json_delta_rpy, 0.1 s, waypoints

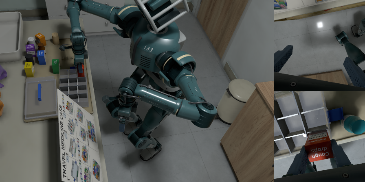R 361 -207 901, 0 -1 -100, -42 -91 1, 47. L 381 268 1022, 0 0 -100, -72 -69 0, 110. Base. Camera 783 780 2008, -42 -48 -77, -82 57 9

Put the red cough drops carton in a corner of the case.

{"right": {"position": {"x": 0.0, "y": 0.0, "z": -20.0}, "rotation": {"roll": 0.4, "pitch": 0.0, "yaw": 0.8}, "grip": 0.40}, "left": {"position": {"x": -0.1, "y": -0.4, "z": 0.0}, "rotation": {"roll": 0.0, "pitch": 0.2, "yaw": 0.2}}, "base": {"forward": 0.2, "left": 0.3, "turn_left": 0.0}}
